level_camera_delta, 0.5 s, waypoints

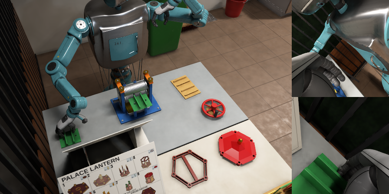R -440 1222 771, 0 100 0, -91 0 -41, 38, tips 15 20 124, 21 73 125, 4 73 125. L 82 874 1308, 0 100 0, 97 0 24, 38, tips 15 -20 124, 21 -74 125, 4 -73 125. Base. Camera 1246, 0 76 65, 100 0 0

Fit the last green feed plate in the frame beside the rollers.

R500486500500500500485t501521496i500485497m500491498 L500500500500500500501t500500500i500500500m500500500
